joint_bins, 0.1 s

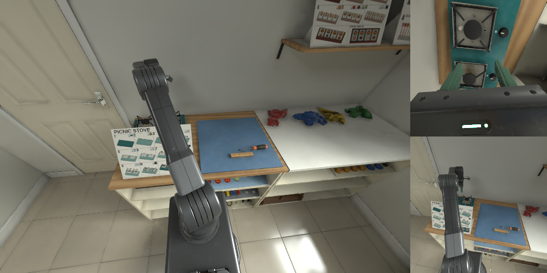R joints -21 61 31 1 88 -85, 749 200 257, 0 2 -100, -96 -28 0, 60. Torso joints 536. Base. Head -6 46. Camera -87 -8 759, 69 -8 -72, -11 -99 0

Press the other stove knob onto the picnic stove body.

128 130 126 126 129 128 139 128 128 128 128 128 128
